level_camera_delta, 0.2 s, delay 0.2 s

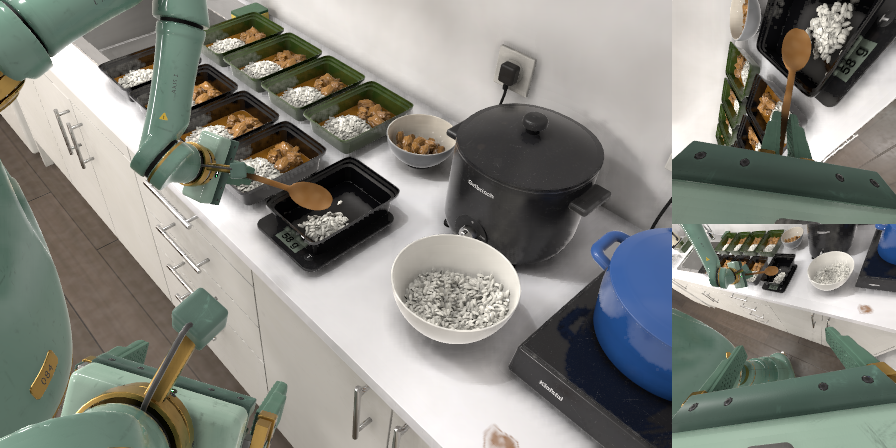R -103 429 266, 10 67 74, 96 13 -24, 110. L -158 688 836, 46 64 61, -33 76 -55, 10. Camera 814, 0 70 72, 100 -1 0

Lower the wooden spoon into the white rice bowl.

R500500500 L518457491473493504490
